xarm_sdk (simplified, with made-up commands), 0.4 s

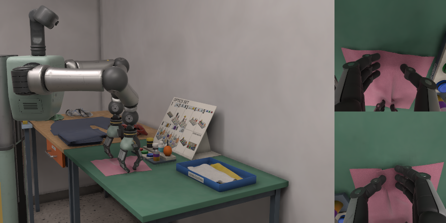R 458 -49 19, 0 0 -100, -93 -37 0, 19, tips 0 -19 144, 23 19 146, 0 18 146, -23 18 146. L 378 130 35, -1 0 -100, 92 39 -1, 46, tips 0 32 145, 23 -31 147, 0 -31 147, -23 -31 147. Base. Camera 546 -1745 566, 5 98 -17, 100 -5 0
right.set_servo_cartesian([458.3, -48.7, 18.6, 179.9, -0.1, -68.5])
right.set_gripper_position(127)
right.move_thumb(0.0, -18.6, 144.3)
right.move_index(23.0, 18.5, 146.3)
right.move_middle(0.0, 18.0, 146.2)
right.move_ring(-23.0, 18.2, 146.4)
left.set_servo_cartesian([378.3, 130.3, 35.1, -179.4, -0.1, 112.6])
left.set_gripper_position(308)
left.move_thumb(0.0, 32.4, 145.0)
left.move_index(23.0, -30.9, 146.6)
left.move_middle(0.0, -30.9, 146.8)
left.move_ring(-23.0, -30.6, 146.5)
base.move(0.0, 0.0, 0.0)

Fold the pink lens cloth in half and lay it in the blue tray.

right.set_servo_cartesian([452.9, -51.8, 17.8, 172.5, 0.0, -68.4])
right.set_gripper_position(367)
right.move_thumb(0.0, -42.5, 144.2)
right.move_index(23.0, 32.6, 146.3)
right.move_middle(0.0, 32.4, 146.2)
right.move_ring(-23.0, 32.6, 146.4)
left.set_servo_cartesian([378.3, 130.2, 35.2, -179.3, -0.1, 112.6])
left.set_gripper_position(309)
left.move_thumb(0.0, 32.0, 145.1)
left.move_index(23.0, -30.8, 146.7)
left.move_middle(0.0, -30.8, 146.9)
left.move_ring(-23.0, -30.4, 146.7)
base.move(0.0, -0.1, 0.0)
